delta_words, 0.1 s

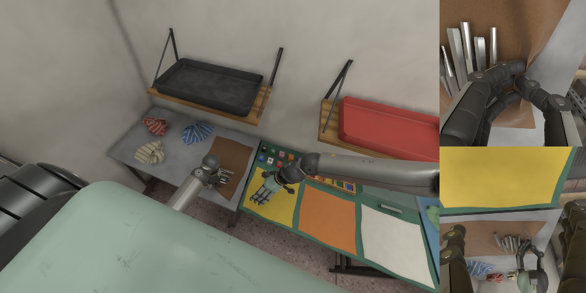R 196 738 288, -32 94 13, -39 0 -92, 126, tips 0 -75 145, 23 74 147, 0 74 147, -23 74 147. L -36 826 345, 1 100 3, -39 3 -92, 0, tips 0 12 145, 23 6 144, 0 -5 148, -23 6 143. Base. Head 23 54. Camera 846, 0 81 58, 100 0 0

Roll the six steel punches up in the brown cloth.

R away 1 L up 4 away 2 tipaway 0t500483492i500503498m500514495r500501499 B500500500 E499500
